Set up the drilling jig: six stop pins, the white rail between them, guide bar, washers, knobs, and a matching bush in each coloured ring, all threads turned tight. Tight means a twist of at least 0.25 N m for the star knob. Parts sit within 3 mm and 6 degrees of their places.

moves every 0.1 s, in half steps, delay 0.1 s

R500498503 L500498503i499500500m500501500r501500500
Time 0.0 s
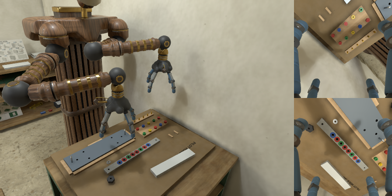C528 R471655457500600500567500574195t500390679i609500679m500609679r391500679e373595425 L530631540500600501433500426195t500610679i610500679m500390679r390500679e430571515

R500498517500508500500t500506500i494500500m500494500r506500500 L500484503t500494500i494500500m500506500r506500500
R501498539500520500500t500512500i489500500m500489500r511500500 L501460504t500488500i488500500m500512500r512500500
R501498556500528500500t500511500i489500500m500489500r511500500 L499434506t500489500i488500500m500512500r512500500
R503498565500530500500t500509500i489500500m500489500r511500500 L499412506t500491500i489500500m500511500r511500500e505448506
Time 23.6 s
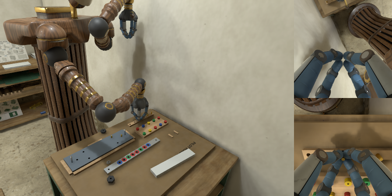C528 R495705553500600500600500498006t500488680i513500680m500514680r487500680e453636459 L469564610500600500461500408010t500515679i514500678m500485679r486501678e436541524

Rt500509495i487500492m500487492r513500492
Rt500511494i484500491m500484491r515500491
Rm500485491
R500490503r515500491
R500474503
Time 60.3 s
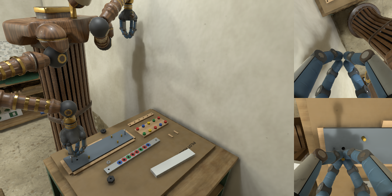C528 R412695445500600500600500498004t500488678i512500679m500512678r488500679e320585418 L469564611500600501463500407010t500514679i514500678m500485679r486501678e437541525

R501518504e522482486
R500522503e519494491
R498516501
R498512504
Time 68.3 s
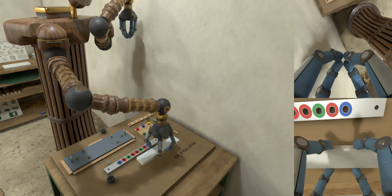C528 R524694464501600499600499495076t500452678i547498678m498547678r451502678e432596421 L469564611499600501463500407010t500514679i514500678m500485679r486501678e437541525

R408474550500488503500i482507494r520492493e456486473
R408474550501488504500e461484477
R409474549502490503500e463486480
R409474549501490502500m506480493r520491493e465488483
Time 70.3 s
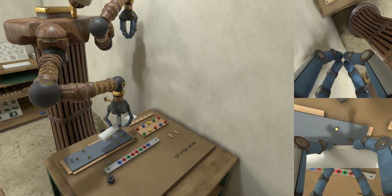C528 R465680491500600500599500517076t500452679i547499678m498547678r451501678e408587410 L470565609499600500461500408010t500514679i514500678m500485679r486500678e436541524

Rm510480493 B493488448
B493487448
B494489456
B497493471
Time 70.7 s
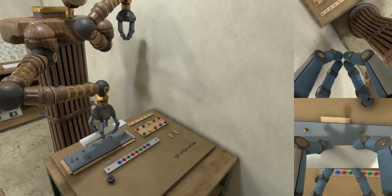C528 R442680473500600500600500500076t500452679i547499678m498547678r451501678e371586403 L466564587500600501446501416010t500514679i514500678m500485679r486500678e419541510

Ri482511494m511480493
hold
hold
hold
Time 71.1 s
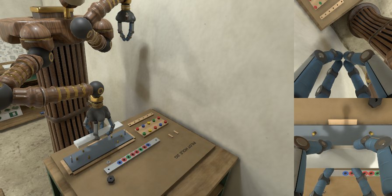C528 R441680472500600500600500498076t500452679i547499678m498547678r451501678e368587402 L468565587499600501444500417010t500514679i514500678m500485679r486500678e418540509

hold
Rm512480492
hold
hold
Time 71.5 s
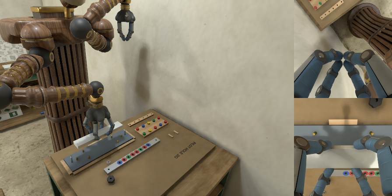C528 R440680472500600500600500498076t500452679i547499678m498547678r451501678e367587402 L466564586500600501444501417010t500514679i514500678m500485679r486500678e417541509

hold
hold
R500520503i482512493m513480492
R497544502
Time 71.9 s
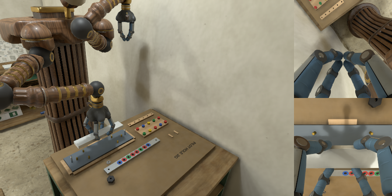C528 R441682472500600500600500498076t500452679i547499678m498547678r451501678e368588402 L467564586500600501444500417010t500514679i514500678m500485679r486500678e418541509

R498550504
R501544504
R501526504
hold
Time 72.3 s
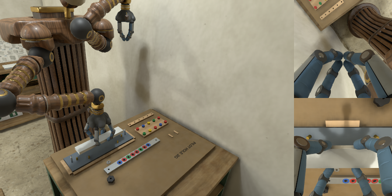C528 R441691472500600500600500498076t500452679i547499678m498547678r451501678e368594403 L467564586500600501444500417010t500514679i514500678m500485679r486500678e418541509

hold
hold
hold
hold
R498500501t499515494i481513493m514480492
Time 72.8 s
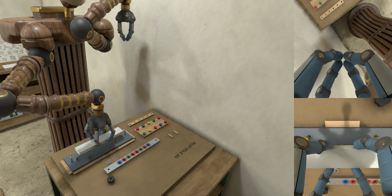C528 R441692472500600500600500498076t500452679i547499678m498547678r451501678e368595403 L467564586500600501444500417010t500514679i514500678m500485679r486500678e418541509

R498506501
R500514503
R500520503e504510502
R500524503e504510502
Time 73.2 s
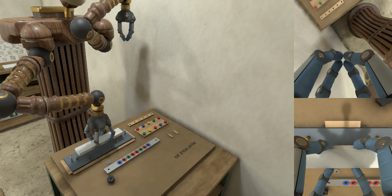C528 R441694472500600500600500498076t500452678i547499678m498547678r451501678e368597403 L467564586500600501444500417010t500514679i514500678m500485679r486500678e418541509

R500522503
R500516503
R498512501
R500508503
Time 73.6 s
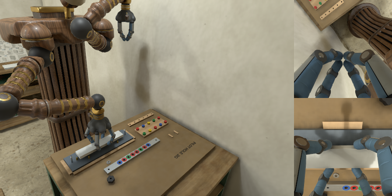C528 R441699472500600500600500498076t500452678i547499678m498547678r451501678e369599404 L467564586500600501444500417010t500514679i514500678m500485679r486500678e418541509

R500506503
hold
hold
hold
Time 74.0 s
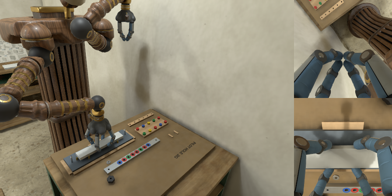C528 R441701472500600500600500498076t500452678i547499678m498547678r451501678e369600404 L467564586500600501444500417010t500514679i514500678m500485679r486500678e418541509

hold
hold
R498498504
hold
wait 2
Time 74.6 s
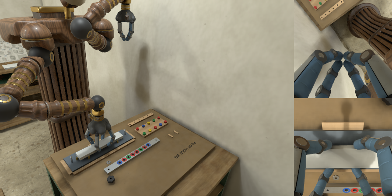C528 R440701472500600500600500498076t500452678i547499678m498547678r451501678e369600404 L467564586500600501444500417010t500514679i514500678m500485679r486500678e418541509

R498500501
R498504501
R500506503
R500506503
R500506503
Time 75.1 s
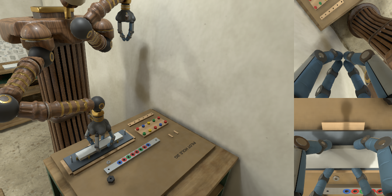C528 R440702472500600500600500498076t500452678i547499678m498547678r451501678e368601404 L467564586500600501444500417010t500514679i514500678m500485679r486500678e418541509

R498504504
hold
R500498503
hold
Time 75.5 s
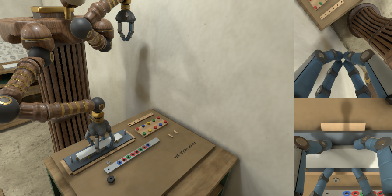C528 R440704472500600500600500498076t500452678i547499678m498547678r451501678e368602404 L467564586500600501444500417010t500514679i514500678m500485679r486500678e418541509

hold
R500498503t499511496i486504495m505484495r515496495
Rt500504499i495503499m504495499r505497499
Rt500499500i501500500m500501500r499500500
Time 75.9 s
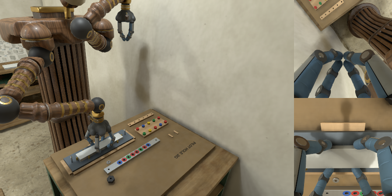C528 R440704472500600500600500498076t500451678i548498678m498548679r451502678e368602404 L467564586500600501444500417010t500514679i514500678m500485679r486500678e418541509

Rt500499500i501501500r499499500
Rt500498500i502501500m501502500r498499500
Rt500498500i503501500m501502500r498499500
Rt500494500i507502500m502507500r494498500
Rt500491500i510502500m502511500r491498500
